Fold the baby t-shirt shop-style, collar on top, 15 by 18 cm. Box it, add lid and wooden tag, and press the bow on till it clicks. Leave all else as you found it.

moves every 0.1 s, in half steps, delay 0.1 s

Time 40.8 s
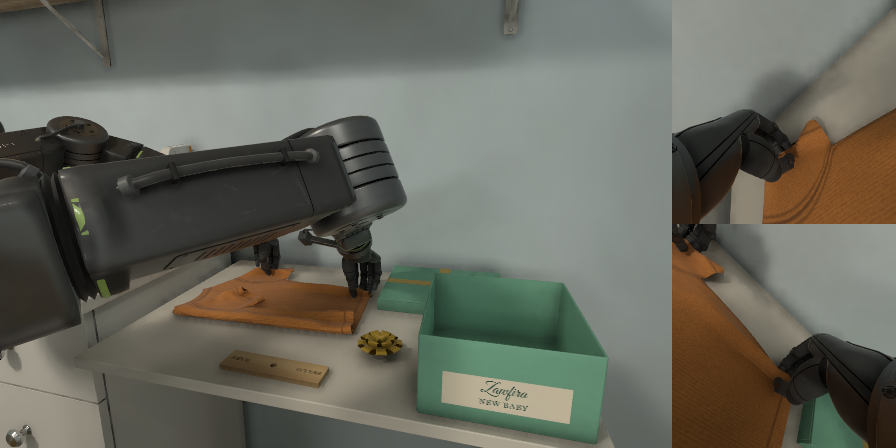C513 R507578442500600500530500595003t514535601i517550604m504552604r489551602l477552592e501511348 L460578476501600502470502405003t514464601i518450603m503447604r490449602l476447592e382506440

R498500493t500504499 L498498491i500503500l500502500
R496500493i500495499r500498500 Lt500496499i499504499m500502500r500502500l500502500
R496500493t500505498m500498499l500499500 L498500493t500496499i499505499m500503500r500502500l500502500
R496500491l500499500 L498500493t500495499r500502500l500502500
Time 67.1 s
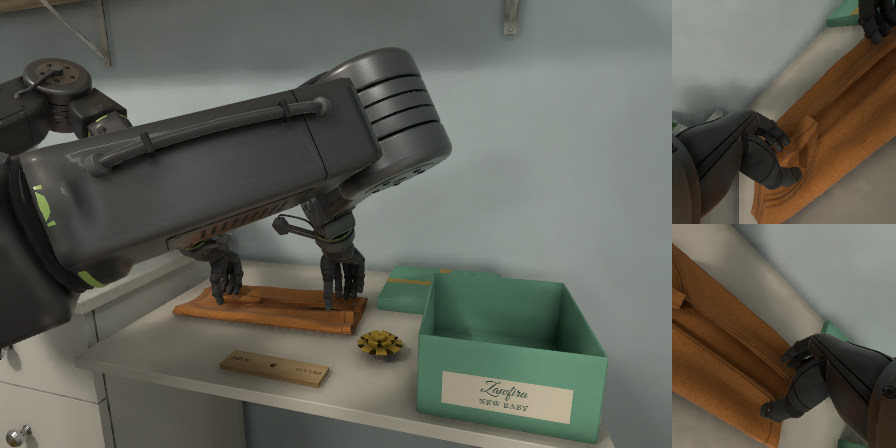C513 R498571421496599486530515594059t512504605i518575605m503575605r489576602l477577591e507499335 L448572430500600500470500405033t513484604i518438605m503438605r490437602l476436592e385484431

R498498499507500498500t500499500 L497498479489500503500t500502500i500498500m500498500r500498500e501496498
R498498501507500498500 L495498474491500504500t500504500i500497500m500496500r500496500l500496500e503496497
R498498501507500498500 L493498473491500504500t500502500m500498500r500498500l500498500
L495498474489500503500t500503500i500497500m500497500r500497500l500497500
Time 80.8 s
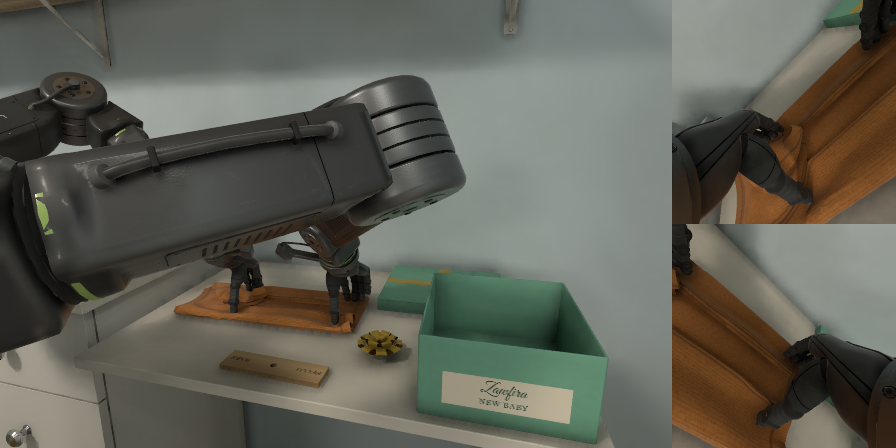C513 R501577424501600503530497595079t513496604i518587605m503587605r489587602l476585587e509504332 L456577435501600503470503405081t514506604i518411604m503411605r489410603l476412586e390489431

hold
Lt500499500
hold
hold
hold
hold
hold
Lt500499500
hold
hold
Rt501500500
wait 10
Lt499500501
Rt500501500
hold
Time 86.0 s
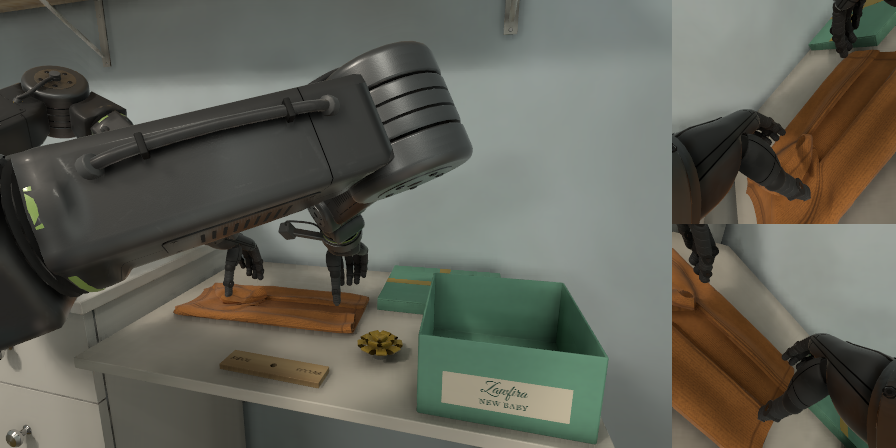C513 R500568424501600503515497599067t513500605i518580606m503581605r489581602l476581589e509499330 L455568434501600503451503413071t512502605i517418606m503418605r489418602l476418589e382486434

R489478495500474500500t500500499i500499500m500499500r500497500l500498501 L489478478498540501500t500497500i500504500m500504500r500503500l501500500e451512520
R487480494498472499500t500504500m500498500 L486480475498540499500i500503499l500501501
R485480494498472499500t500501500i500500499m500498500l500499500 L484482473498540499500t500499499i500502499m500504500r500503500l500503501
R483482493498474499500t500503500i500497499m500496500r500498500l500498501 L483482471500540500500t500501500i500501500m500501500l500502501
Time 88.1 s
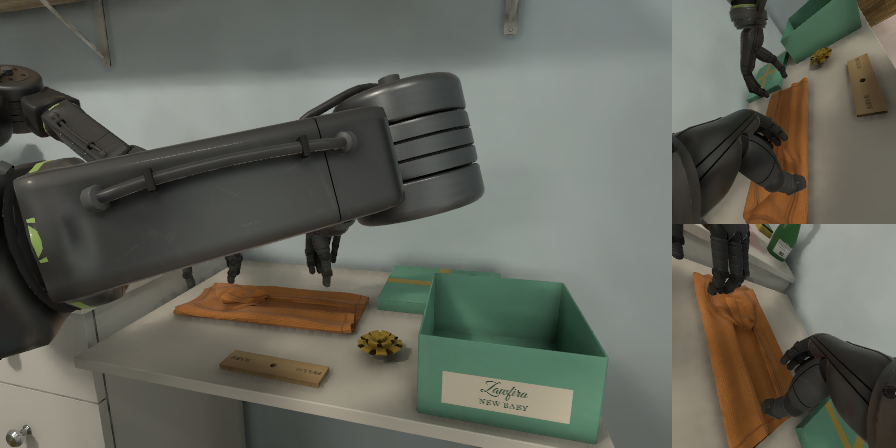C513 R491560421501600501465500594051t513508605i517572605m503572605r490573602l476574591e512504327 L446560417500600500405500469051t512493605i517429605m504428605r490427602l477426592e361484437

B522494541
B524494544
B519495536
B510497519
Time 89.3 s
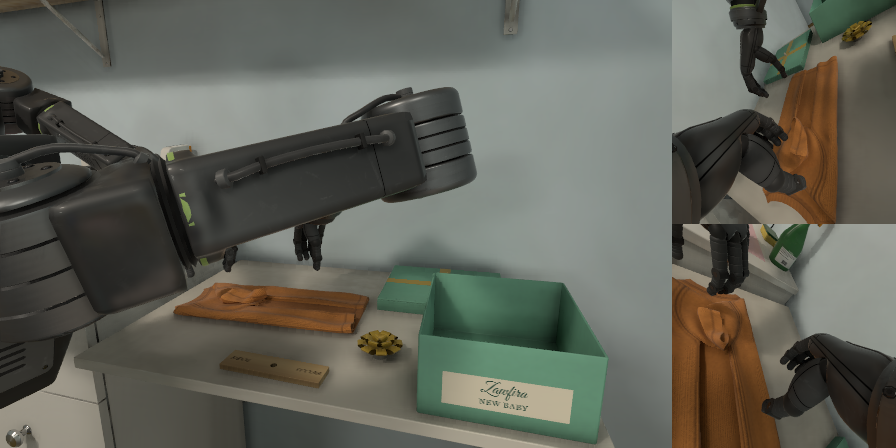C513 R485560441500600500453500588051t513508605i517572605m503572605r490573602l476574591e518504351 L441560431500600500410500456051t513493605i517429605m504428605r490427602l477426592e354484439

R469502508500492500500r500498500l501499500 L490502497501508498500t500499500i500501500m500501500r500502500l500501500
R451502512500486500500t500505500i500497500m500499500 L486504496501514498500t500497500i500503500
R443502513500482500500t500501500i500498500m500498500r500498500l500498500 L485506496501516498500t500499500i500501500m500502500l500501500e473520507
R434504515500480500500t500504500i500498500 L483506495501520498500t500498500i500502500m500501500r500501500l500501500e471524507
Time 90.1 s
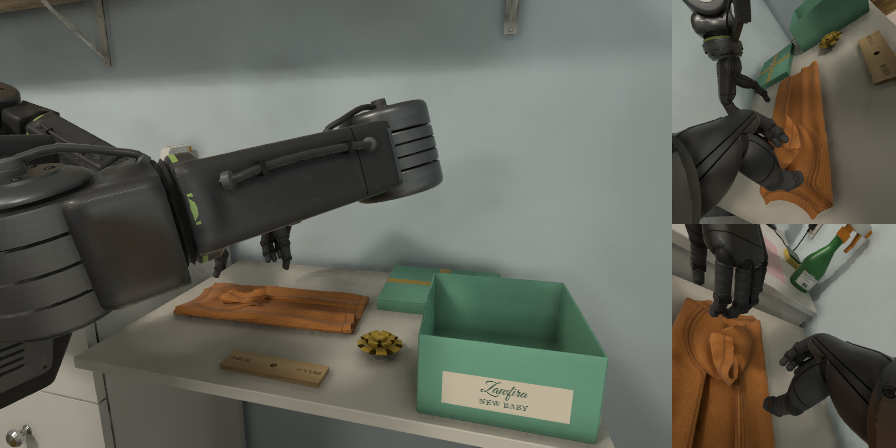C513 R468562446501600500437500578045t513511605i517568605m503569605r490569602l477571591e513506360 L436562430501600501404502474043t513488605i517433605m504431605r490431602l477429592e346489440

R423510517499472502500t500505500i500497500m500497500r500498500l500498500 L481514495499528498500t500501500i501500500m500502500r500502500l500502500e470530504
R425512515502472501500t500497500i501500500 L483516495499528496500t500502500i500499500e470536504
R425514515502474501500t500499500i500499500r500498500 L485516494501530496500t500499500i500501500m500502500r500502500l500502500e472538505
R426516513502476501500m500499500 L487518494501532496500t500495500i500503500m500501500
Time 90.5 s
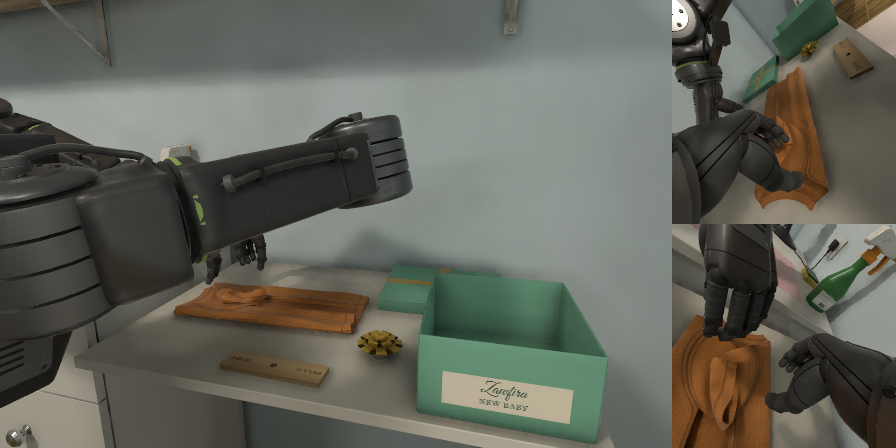C513 R454564449500600500424500565040t513514604i518566605m503567605r490567602l477569591e506509370 L433565429504600500400504493042t513488604i517433605m504433605r490433602l477432592e339496441

R426518513500480500500l500499500 L489518495501532498500t500498500i500502500m500502500r500502500
R431520510500482500500m500499500r500499500e456516542 L491520495501528498500t500496500i500502500l500501500
R439522511500482500500l500498500 L495520497501524498500t500501500e495522505
R455524506502484501500t500501500i500499500m500499500 L497520497
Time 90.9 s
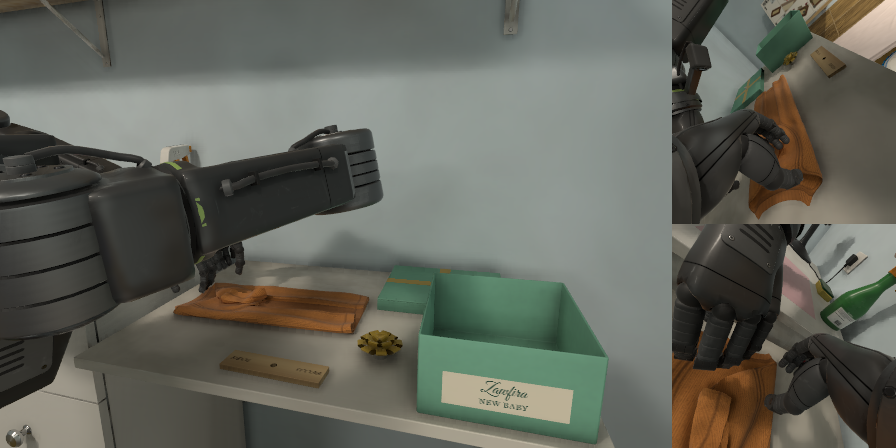C513 R442567452500600500417501555039t513513605i517566605m503566605r490566602l477567591e498512377 L431568429505600500401505510037t513484604i518436605m504435605r490435602l477433592e338499441

R470524502502486501500m500499500 L497520495
R485522500 L499520496i500499500
R494522498 L499522496
R497522497 L501522498
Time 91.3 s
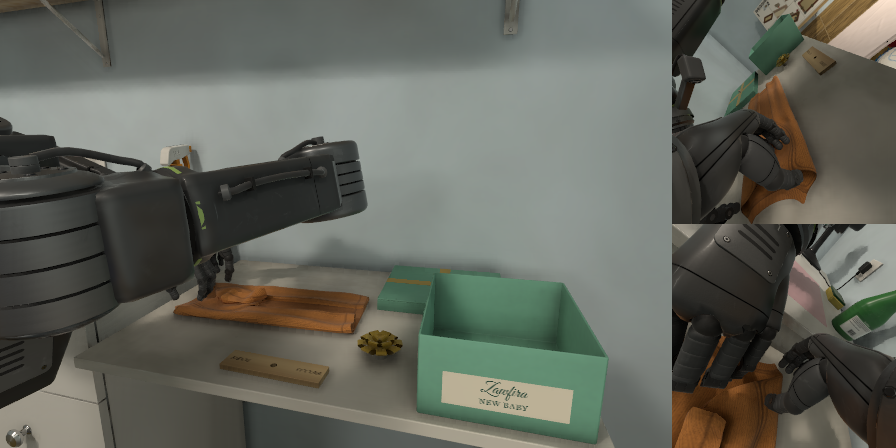C513 R438572452500600500413500550038t513514605i517565605m503565605r490566602l477566591e496516379 L431572428505600500401505513038t512486604i518435605m504435605r490435602l477433592e338502442

R499522498 L499522498
R499520498 L501518498
R501518498 L501516496
R501516498 L501516496
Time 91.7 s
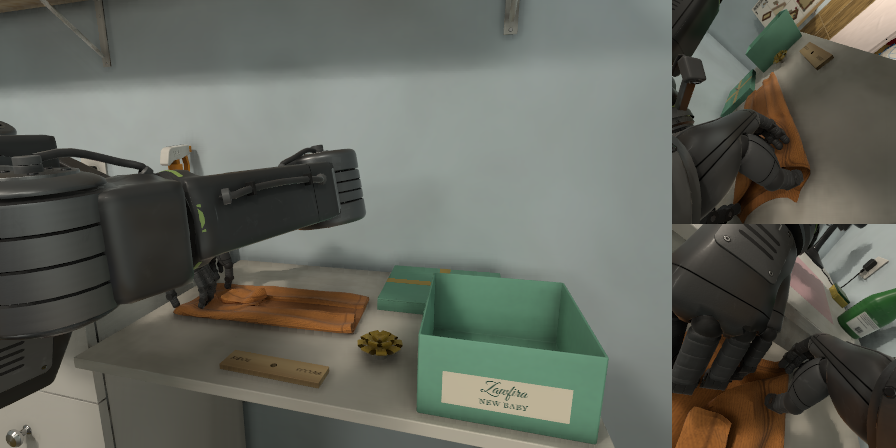C513 R438575453500600500413500550038t513514605i517565605m503565605r490566602l477566591e495518380 L431576428505600500401505513038t512486604i518435605m504435605r490435602l477433592e338504443

R501514498 L501514496
L501508498
hold
hold
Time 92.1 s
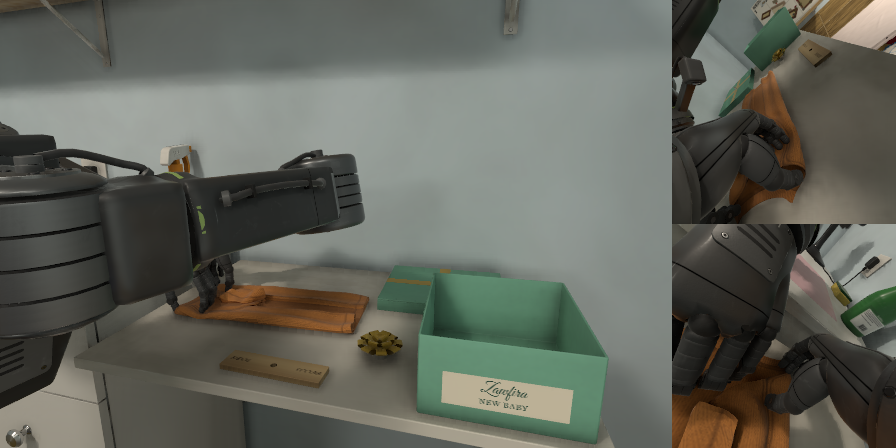C513 R438577453500600500413500550038t513514605i517565605m503565605r490566602l477566591e495519380 L431577428505600500401505513038t513486604i518435605m504436605r490435602l477433592e339505443

R501502498
hold
R501502496
R503502497 L501502496
R505502495t500503500i500498500m500499500r500495500l500496500 L503502497t500497500i500501500r500505500l500505500
R507502496t501508499i500495500m500498500r500493500l500494500 L505502495t501491499i500504500m500502500r500506500l500506500
R507502496t501514498i500492499m500496499 Lt501485497i500507499m500504499
R507502496t501515497i500492499m500495499r500496500l500496500 L505502495t501485497i500508499m500504499r500504500l500503500
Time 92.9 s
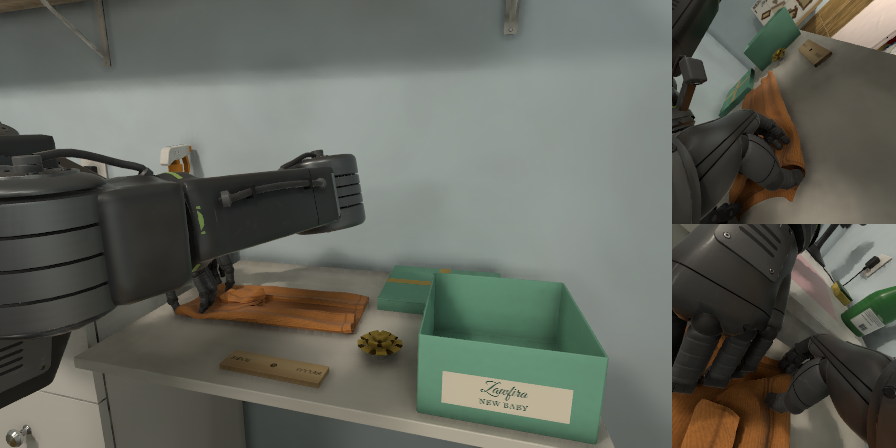C513 R438577452501600500413500550032t513518604i517562605m503563605r490560602l477562591e496519379 L432577428505600500401505513032t513482604i517437605m504437605r490439602l476438592e339505443

R505500495t501513497i500493498m500495499r500497500l500496500 L505502497t501489498i500508499m500504500r500503500l500503500
R505500495t500509498i500494499m500495500r500496500l500496500 L505502497t500493499i500506499m500504500r500504500l500504500
R505500497t500506498m500495499r500496500l500496500 L505500495t500495499i500506499m500504500r500504500l500504500
R507500498t500505499i500496500m500496500r500496500l500497500 Lt500496499i500505499m500504500r500504500l501504500
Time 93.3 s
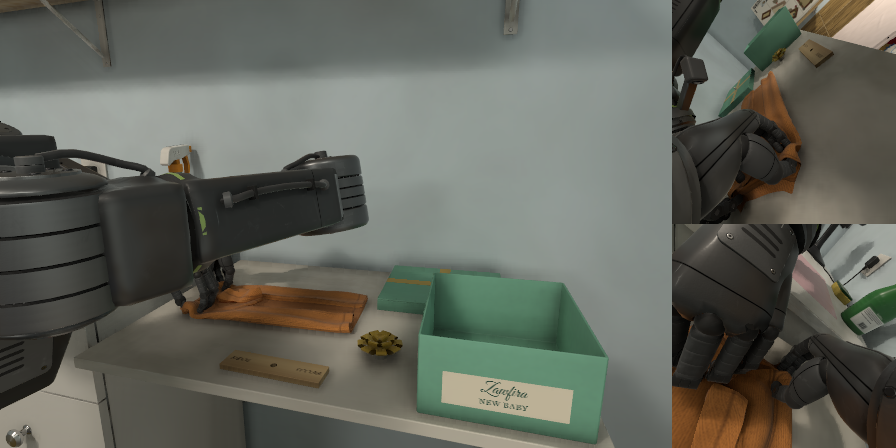C513 R439577452500600500413500550013t514530602i517554604m503558604r490557602l477558591e496519379 L432577428505600500401505513014t514469602i517444604m504442604r490443602l476441592e340505443

R507498496i500496499m500496499r500497500l500497500 L503500495t500496499i500505499m500504500r500504500l501504500
R507498496t500504499m500497500r500497500l500497500 L503500495t500496499i500504499l500504500
R505498495t500504499i500496499m500497500r500497500l500497500 L505500495m500503500r500503500
R505500495t500504499 L505502495t501496499i500504500l500502500
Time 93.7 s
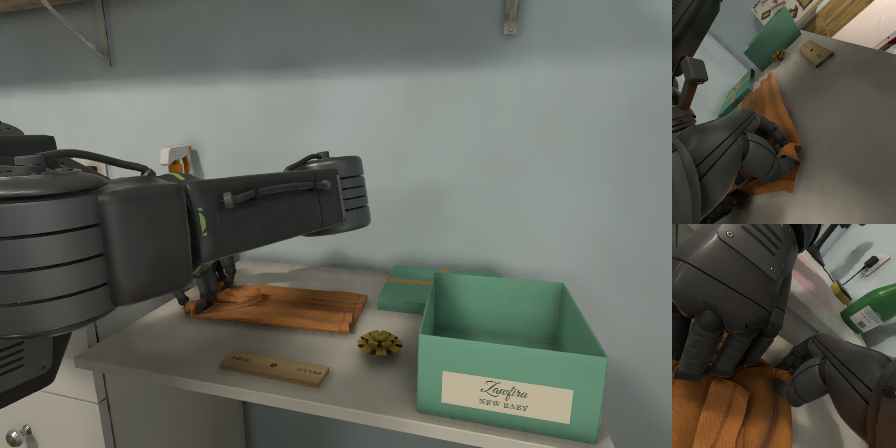C513 R440577452500600500413500550006t514534601i517551603m503554604r490552602l476554591e497520378 L433577428505600500401505513006t513466601i517449604m504446604r490448602l477447592e341505444

R505500495t500504499m500497500 L505502495t501496499m500502500r500502500l500502500
R507500496t500505499i500497500r500498500l500498500 L505500495t501495499i500504500m500502500r500502500
Li500504499m500502500r500502500l500502500
R507500496i500496499m500497499r500498500 L505500497t501494498m500502500r500502500l500502500
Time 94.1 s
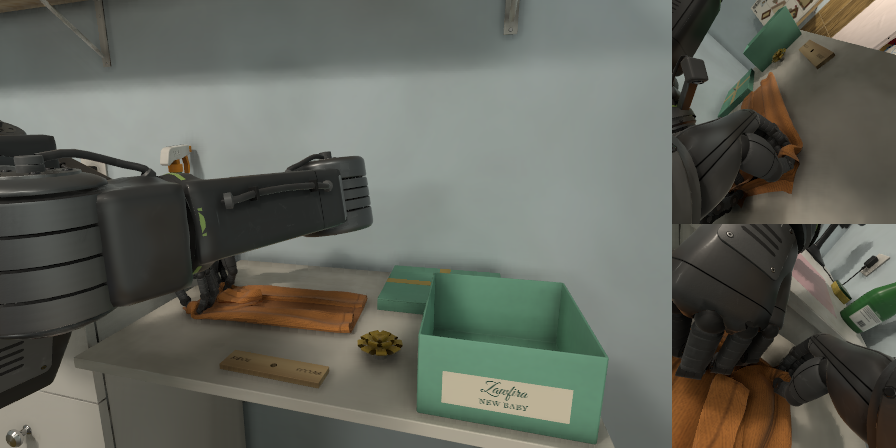C513 R441577451500600500413500550004t514534602i518550604m503553605r490550603l476551591e498520378 L434577427505600500401505513004t513466602i518451604m504449604r490450602l477449592e342505444

Rt500506498i500495499m500496499r500498500l501498500 L505502497t501493498i500505499m500503500r500502500l500502500
Lr500502500
Ll500501500
Ri499495498m500496499r500498500l500499500 Lt501492497i499505498m500502499r500502500l500502500
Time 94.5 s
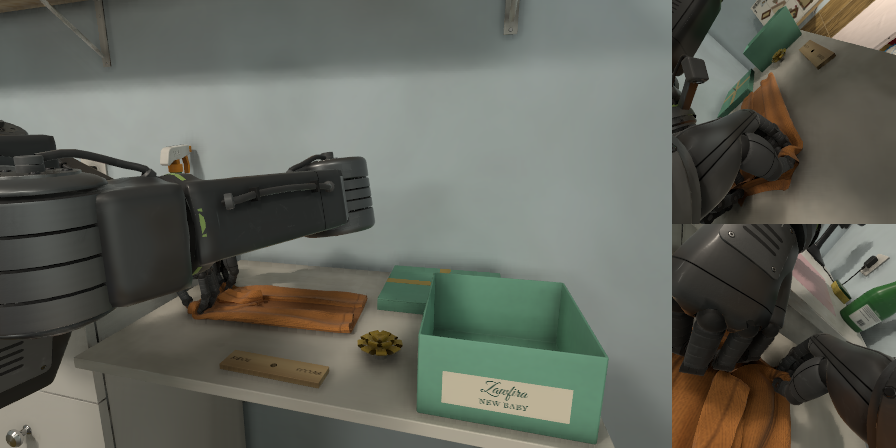C513 R442577451500600500413500550003t514535602i518549604m503552604r490548603l477549591e498520377 L435577427505600500401505513002t513466602i518452604m503451604r490452602l476451592e343505444

Rt500507498 Lr500502500
hold
Rl500499500 Lm500502500
Ri500494498
hold
Rt500507497
Lt502491497
hold
Li500506498
Lr500501500
hold
hold
Ll500501500
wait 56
R502494499499500502500 L503496497
R505488497e502492499 L505490497499500502500
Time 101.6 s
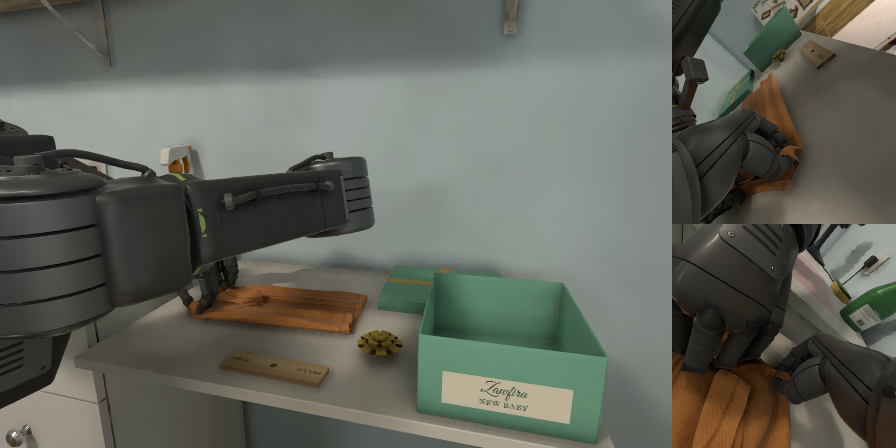C513 R442577451500600500413500550002t514535602i517549604m503551605r490547603l477548591e498520377 L435577427505600500401505513002t513465603i517451604m503451604r490454603l476454592e343505444

R507482496501500502500 L507484496501500504500
R507480496501500502500 L507480496m500503499
R510478494501500504500 L510478494503500505500e516478500
R510476494 L510478494e519476499
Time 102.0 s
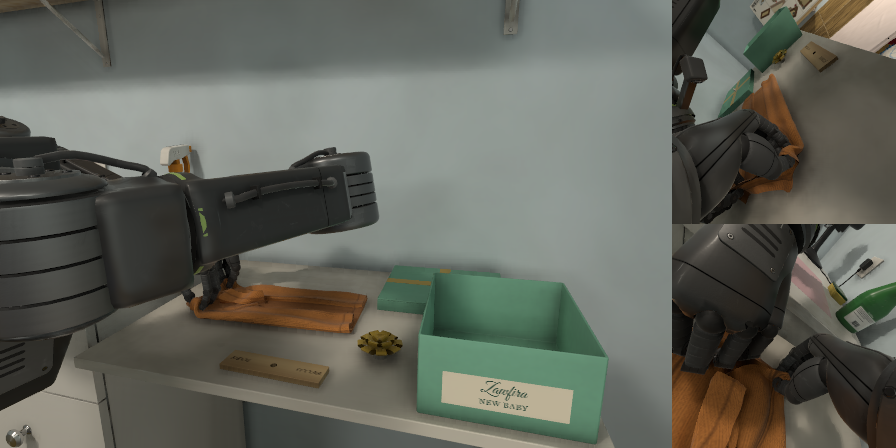C513 R443574451498600500413498550002t514535602i517549604m503551604r490547603l477548591e500518376 L436574427503600500401503513001t513465603i517451604m503452604r490454602l476454592e344503444

R512476495501500504500 L514476495503500505500r500501500e521476499
R514476495 L514476493
R518474495501502504500 L516474494503500505500
R519474493501502504500 L519474493503500505500
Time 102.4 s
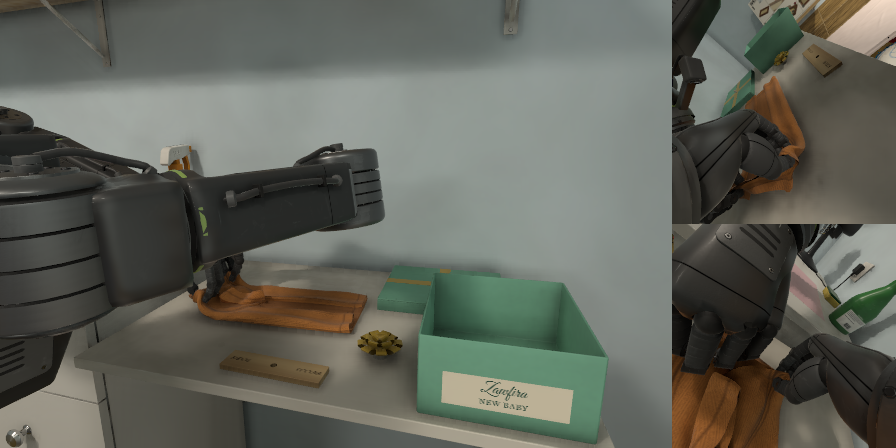C513 R446570450496600501413496550002t514535602i517549604m503551604r490547603l477548591e502517375 L438570426501600501401500513001t513465603i517451604m503452604r490455603l476454592e347499444

R521472491503502505500 L521474491502498507500
R523472492 L525472490
R525472492501500504500 L527472491502498507500
R529474491501500504500 L527474491502500507500
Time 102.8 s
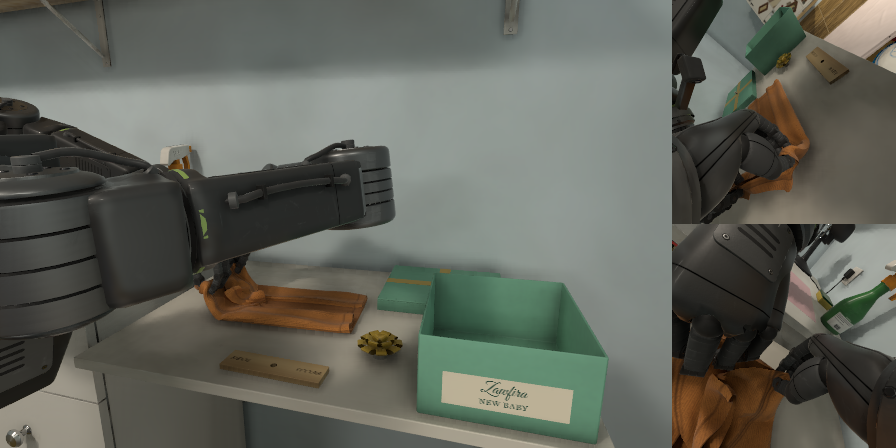C513 R449566449494600502414493551002t514535602i517549604m503551604r490547603l477548591e505516372 L442566425497600502401497512001t513465603i517451604m503452604r490455603l476454592e352495443

R532476490501500504500 L532474490502500507500
R534476490503502505500 L534474489503500505500
R534476489500502506500 L536476489503500505500
R536476489500502506500 L537478487503498505500e548480492
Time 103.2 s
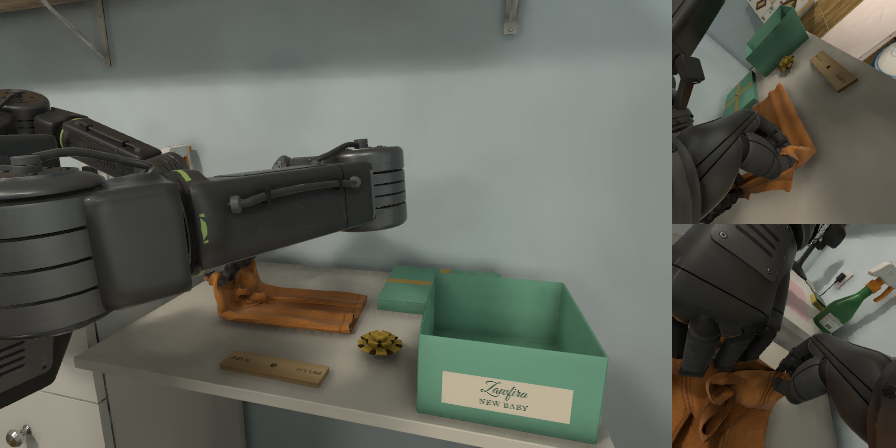C513 R455562448491600503415490551002t514535602i517549604m503551604r490547603l477548591e508516368 L448562424493600504401493512001t513465603i517451604m503452604r490455603l476454592e359492443

R539478488 L539480488502498507500e550480491
R540482488501500504500 L541480486502498507500e555482490
R543484487503500505500 L543482487502500507500e555488490
R543486487502502507500 L545484487502500507500
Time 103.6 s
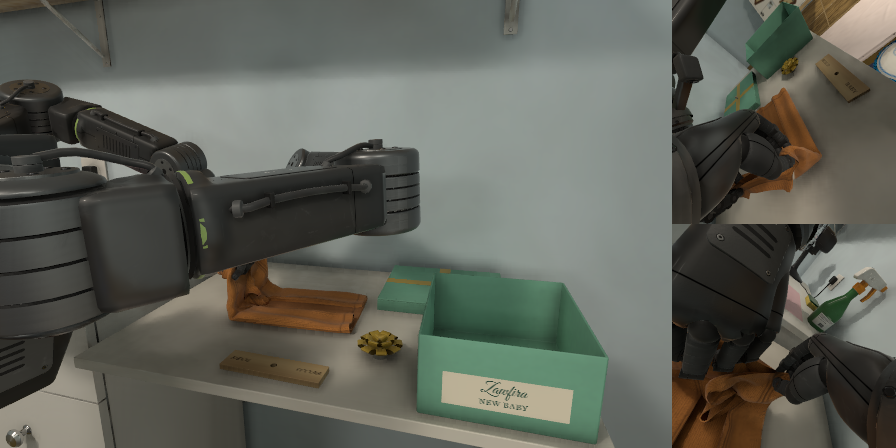C513 R462558446488599504415487552002t514535602i517549604m503551605r490547603l477548591e511516364 L455558422489599505401488511001t513465603i517451604m503452604r490455603l476454592e368489441

R545488487 L545488487502500507500
R545488487501502504500 L545490485505500505500
R545490487503500505500e513502481 L545492485505498505500e538496491
R545494487502500507500 L545496485505498505500e557496482
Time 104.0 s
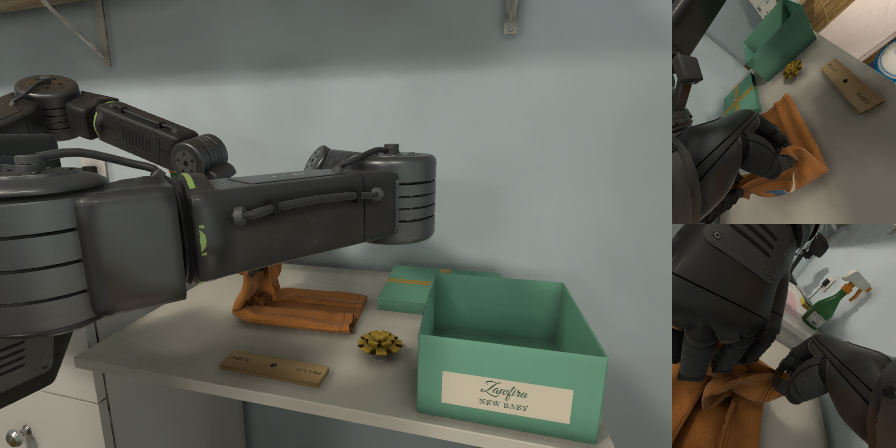C513 R470557444484599505416484552002t514535602i517549604m503551605r490547603l477548591e514517360 L462557420485599507402484511001t513465603i517451604m503452604r490455603l476454592e377488439

R545498487 L545498485502498507500
R545500487501502504500 L545500487502500507500
R542502489501502504500 L545502487502500507500
R540504488500502506500 L543504487503500505500
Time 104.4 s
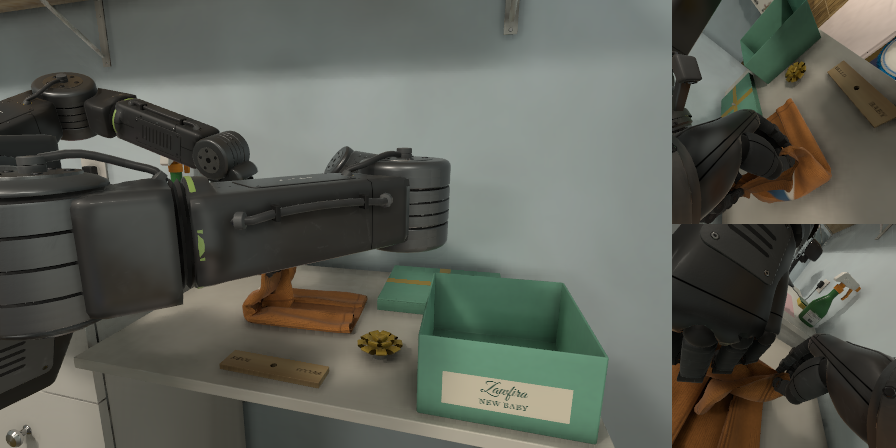C513 R476557443481598506417481552002t514535602i517549604m503551605r490547603l477548591e516518357 L469557418481598508403480510001t513465603i517451604m503452604r490455603l476454592e385487436

R538506490500502506500 L540506488503498505500
R538510490501502504500 L538508490503498505500
R536510489503502505500 L534510489502498507500
R534512490503500505500 L534512489502500507500
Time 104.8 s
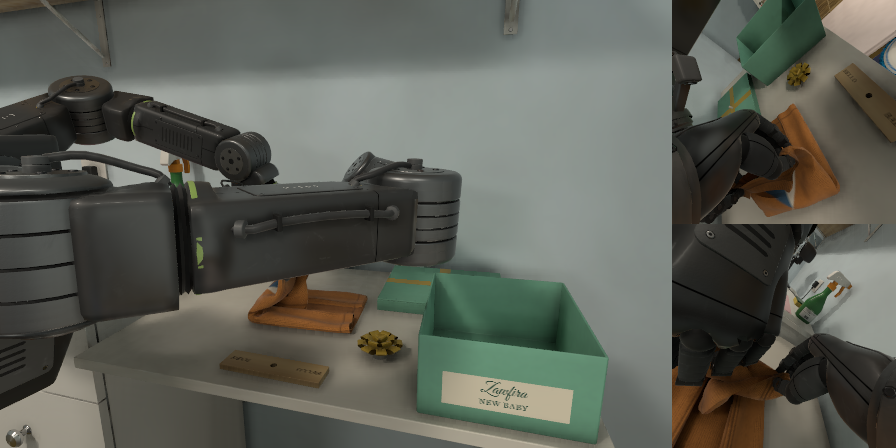C513 R484558441478597507418477553002t514535602i517549604m503551605r490547603l477548591e518521354 L477558416476597509403475509001t513465603i517451604m503452604r490455603l476454592e395490432

R532514490501500504500 L532514490503500505500
R529514491501502504500 L529514491503500505500
R525514492501502504500 L525516492503500505500
R523516492501502504500 L523516492503500505500
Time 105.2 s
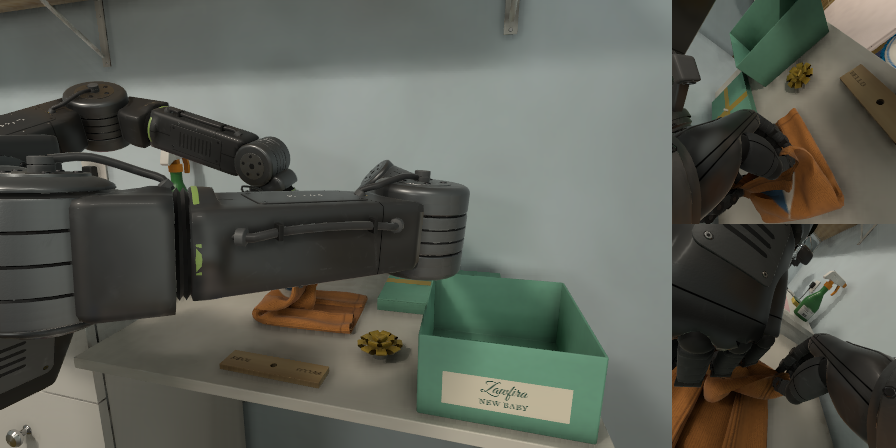C513 R490561439475596508419474554002t514535602i517549604m503551605r490547603l477548591e519524352 L483561415472596510405471508001t513465603i517451604m503452604r490455603l476454592e402493429

R521516493501500504500e500506500 L521516491503498505500
R518516495e500506500 L519516493503498505500e530530489
R516516494501500502500 L516516494e527534493
R514516495501502502500 L516516496503500503500e522534494
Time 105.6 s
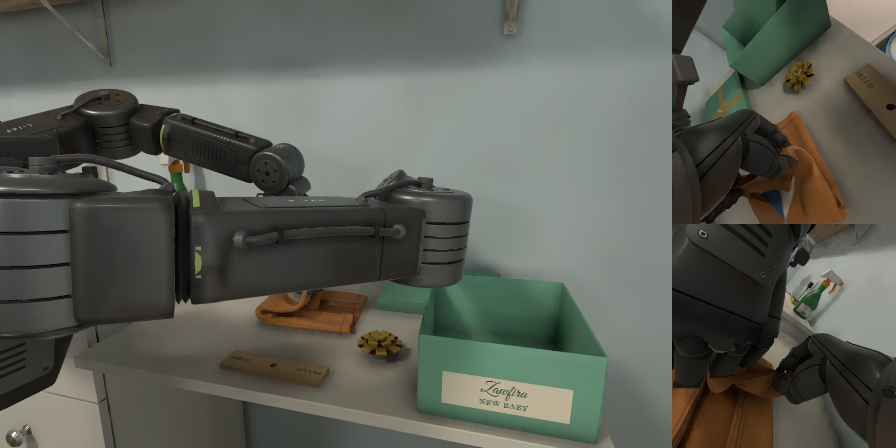C513 R493563439473596508420473553002t514535602i517549604m503551605r490547603l477548591e519525351 L486563414469595511405468507001t513465603i517451604m503452604r490455603l476454592e406496427

R514516495501502504500 L512516495503500503500e521530493
R511514497 L509514496503500505500e519530493
R507514496501500502500 L507514496e516532496
R505514497501500502500 L507514498501500504500e516530494
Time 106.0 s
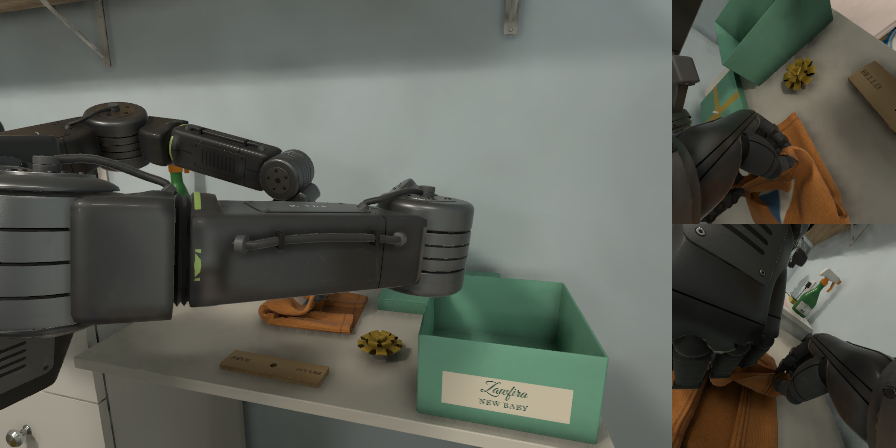C513 R496566438470595509421470554002t514535602i518549604m503551605r490547603l477548591e519527351 L489567413466593512406465507001t513465603i517451604m503452604r490455603l476454592e410502426

R505512497 L505512497e514526495
R503510497501500502500 L503512497501498502500e512522495
R501506498 Le507518498
hold
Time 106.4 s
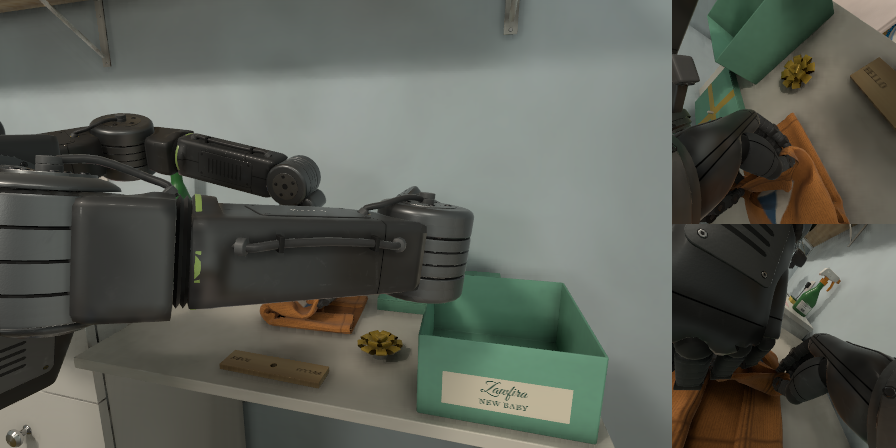C513 R497569438469595510422469554002t514535602i518549604m503551605r490547603l477548591e519529350 L490569413465593512407464506001t513465603i517451604m503452604r490455603l476454592e412505425

L498500499
R498498499
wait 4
R496498499 L496498501
hold
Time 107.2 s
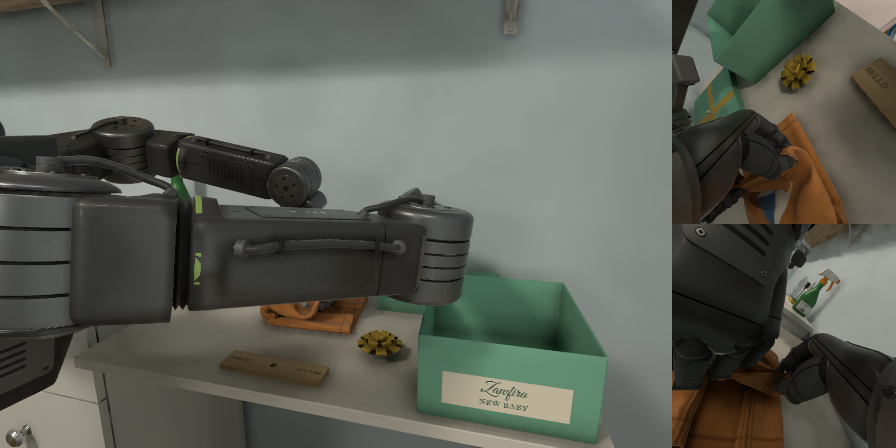C513 R497569438469594510422468554002t514535602i518549604m503551605r490547603l477548591e519529350 L490569413465593512407464506001t513465603i517451604m503452604r490455603l476454592e412506426

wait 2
R499498498 L499500498
R501500496 L501502496e507514498
R503502495 L503502495e507520498
R505502495 L503502495e509524498
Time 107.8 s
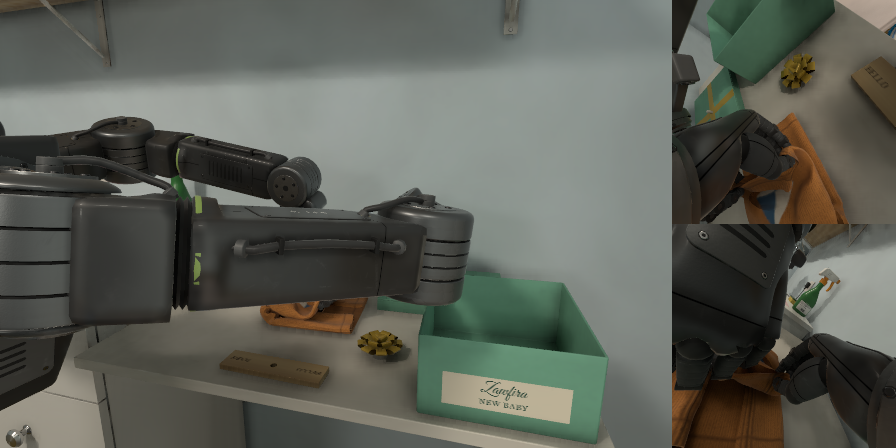C513 R497569437469594510422468554002t514535602i518549604m503551605r490547603l477548591e519529350 L490569413465593512407464506001t513465603i517451604m503452604r490455603l476454592e412507425

R505502495 L503502495e507520498
R503500495 L502500494e507518498
R503500497 L503500495e505518497
R503498497 L503498497e509520496
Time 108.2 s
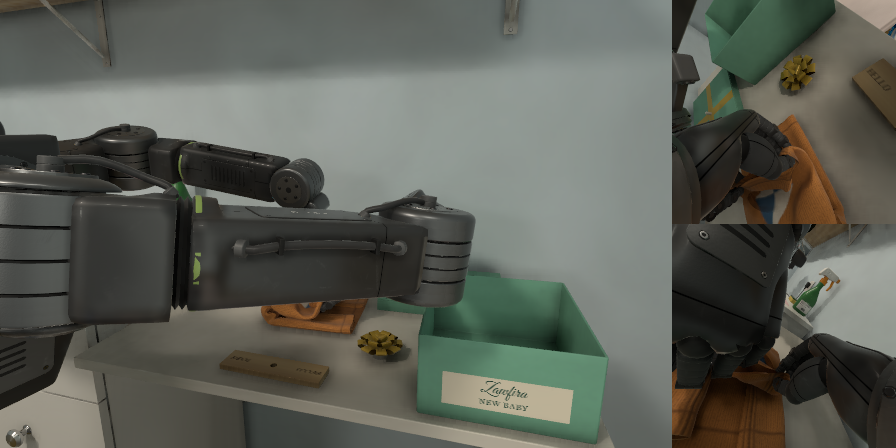C513 R498569437469594510422468554002t514535602i518549604m503551605r490547603l477548591e519529350 L491569413465593512407464506001t513465603i517451604m503452604r490455603l476454592e413509425

R503498497t500503499i500496499r500501500l500501500 L503500497t501495498i500504499m500501500r500499500l500498500e507516496
R503498497t499495501i500501500m500501500r500505500l500506501 L503498497t500503500i500499500m500497500r500494500l500494500
R505498497t499490502i500505501m500504501r500508499l500507500 L505500497t500510502i500495501m500494501r500491500l501493500
R505498497t499490502l500507500 L505498497t500508502i500496501m500495501r500493500l501494500
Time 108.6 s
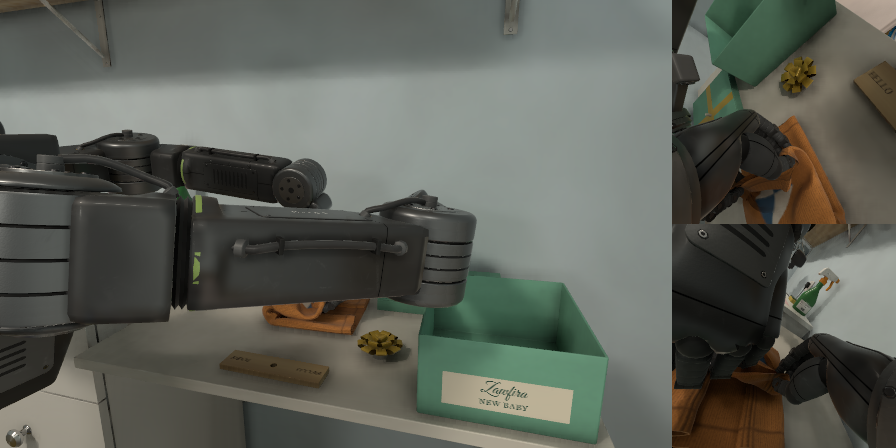C513 R499569437469594510422468554004t514534602i518549604m503551605r490548603l477549592e520529349 L492570412465593512407464506003t513466603i517451605m503451604r490454603l476452592e413512425

R505498497t499489502i500507501m500506501r500507500l500507500 L505498497t500512502i500493501m500493501r500492500l500493500
R503498497t500495501i500503500m500502500r500503500l500504500 L503498497t500504500i500497500m500498500r500497500l500496500
R503498497t500495500i500505500m500505500r500505500l500506500 L503498497t500506500i500494500m500495500r500494500l500493500
R505496497t500499500i500501500m500501500r500502500l500501500 L505496497t500501500i500499500m500499500r500499500l500498500
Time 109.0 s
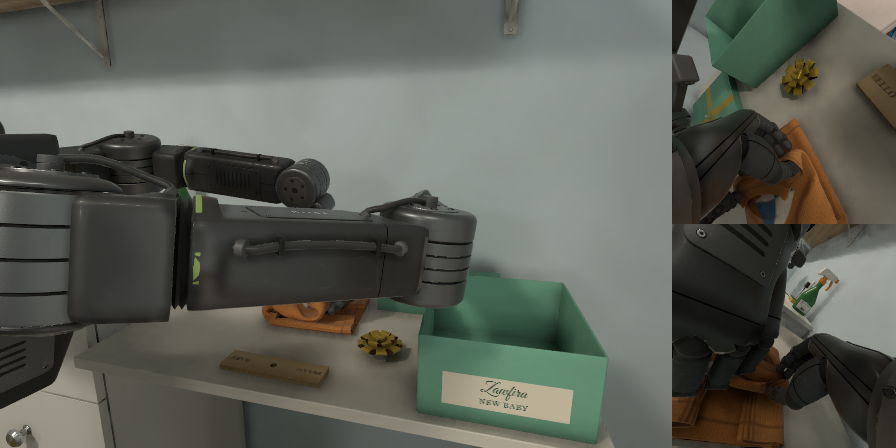C513 R500569436469594510422468553022t513522605i518556605m503556605r490556602l477558592e520529349 L494570412465593512407464506020t512477605i517444605m503444605r490444603l477443592e415512424

R505496497t500495500i500505500m500505500r500506500l500505500 L505496497t500506500i500494500m500494500r500494500l500494500
R505496497t500499500i500502500m500502500r500502500l500501500 L505496497t500502500i500499500m500498500r500498500l500498500
R505496497t500494500i500506500m500506500r500506500l500506500 L505496497t500506500i500494500m500494500r500494500l500494500
R505496497t500499500i500501500m500501500r500501500l500501500 Lt500501500i500499500m500499500r500499500l500498500
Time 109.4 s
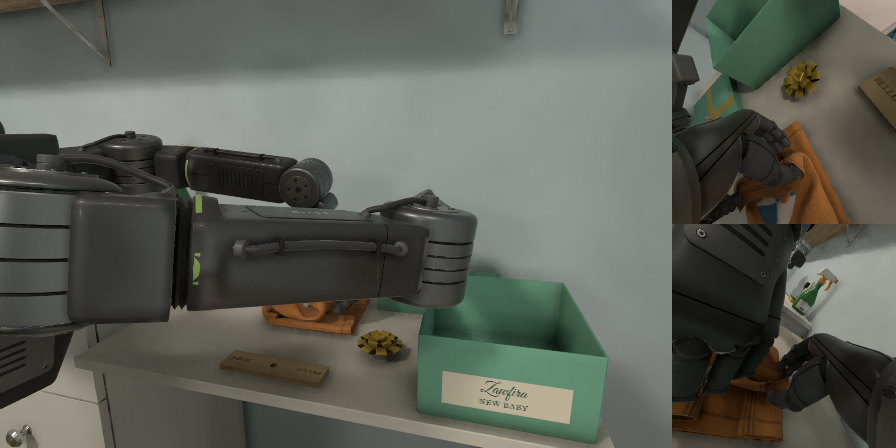C513 R502569436469594510422468554029t513519605i518560605m503560605r490561602l477562592e520529349 L495569411465593512407464506029t512481605i517440605m503440605r489439603l477438592e416512423

R503496497t500494500i500506500m500506500r500506500l500506500 L503496497t500506500i500494500m500494500r500494500l500494500
R503496497r500504500 L503496497
L502496499i500496500
R501498498
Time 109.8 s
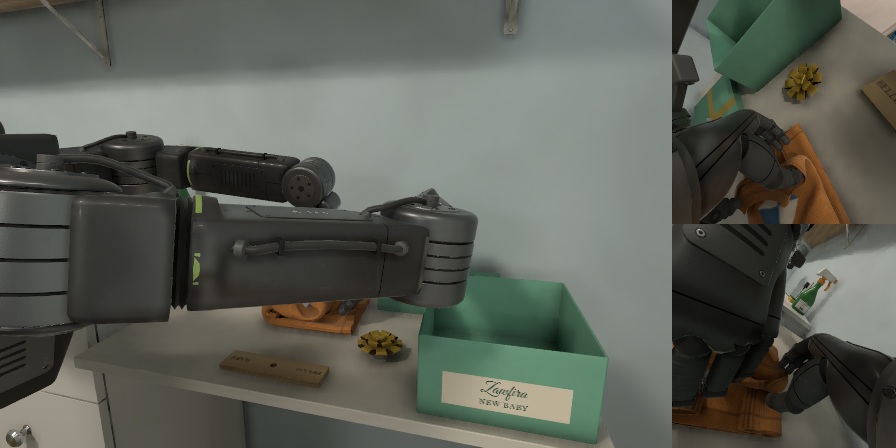C513 R503569436469594510422468554040t512513605i518566605m503566606r490566602l477568592e520529349 L496569411465593512407464506039t512486605i517435606m503434605r489434603l477432592e417512422

hold
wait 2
R496494499t500499500l500501500 Lt501501500i500499500m500499500l500499500
R496490499r500501500 L496494499r500499500
R496486499 L496490499
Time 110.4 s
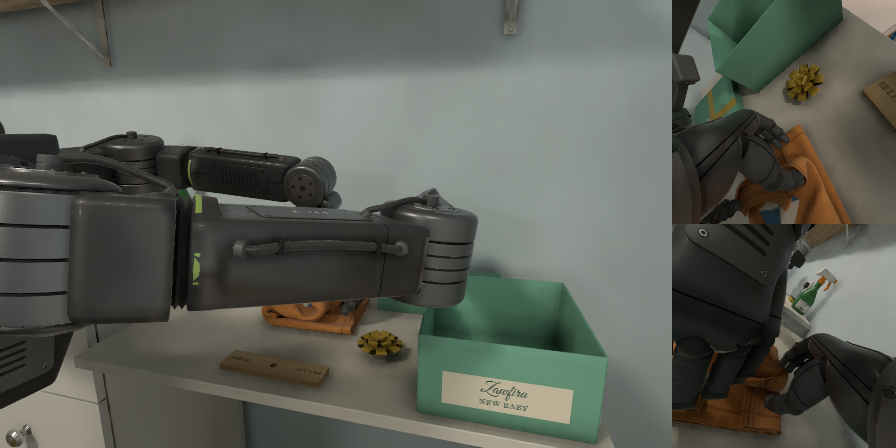C513 R503568435469594510422468554042t512512605i518567605m503567606r490567602l477569592e520528349 L496569411465593512407464506042t512488605i518434605m503433605r489433603l477431592e417512422

R496484499t500499500i500501500m500501500l500501500 L496486499t500501500i500499500l500499500
R496480499 L496484499
R496480499t500499500i500502500m500501500r500501500 L496482499t500502500i500499500m500499500r500499500
R494478500i500501500 L496480499
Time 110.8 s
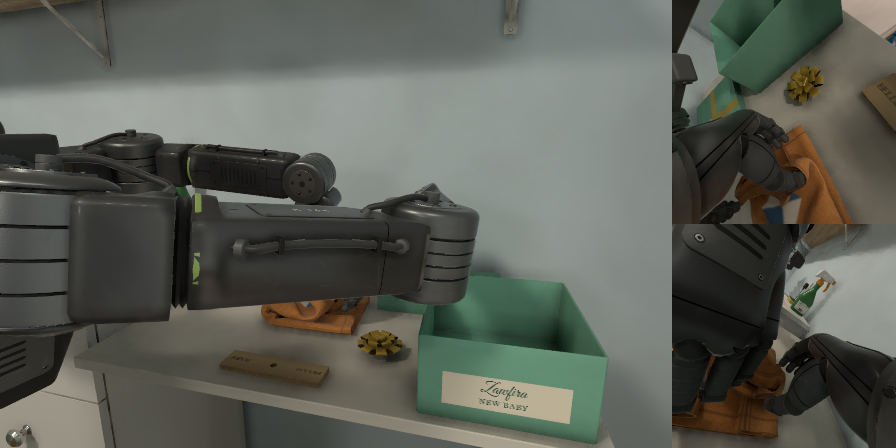C513 R503566435469594510422469554043t512511605i518567605m503568606r490568602l476570592e520527349 L496567411465593512407464506043t513488605i518433605m503433605r489432603l477430592e417511422

R494478500t500498500i500501500m500501500r500502500l500501500 L496476499i500499500m500498500r500498500l500499500
R492478500499500498500i500501500r500501500 L492472500501498498500i500499500
R492480500498500493500m500502500r500502500l500502500 L487468501500496494500t500501500i500498500l500499500
R490480499497500489500i500501500r500501500 L476462504499492489500i500499500
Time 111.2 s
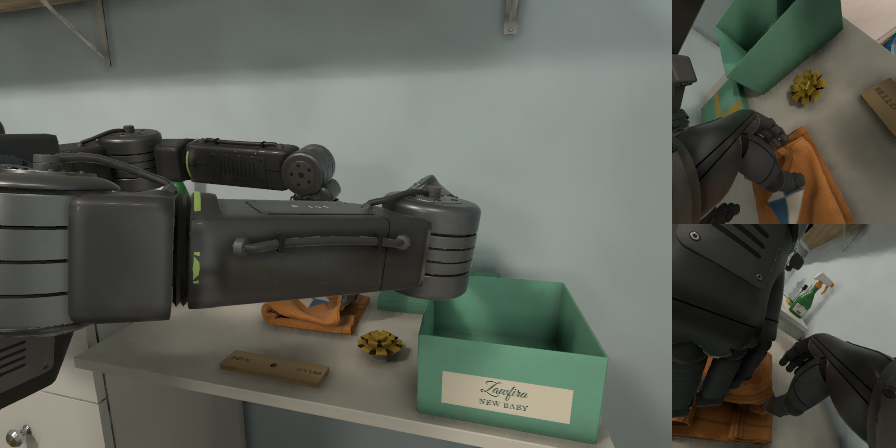C513 R502563436469595510422469554046t512510605i518568605m503568606r490569602l476571592e520526349 L496563411465593512407464505046t513490605i518432605m503431605r489431603l476429592e416510422

R485478500496498484500t500498500i500502500m500502500r500502500 L461458506496488484500t500501500i500499500m500499500r500499500l500499500
R484478500495498480500r500501500 L444452510497486481500t500501500
R482480499493496479500i500502500m500502500r500501500l501501500 L428448512497486481500t500502500i500499500l501499500e414464558
R480482499493496479500r500501500e498468508 L418452513495486480500e406464556
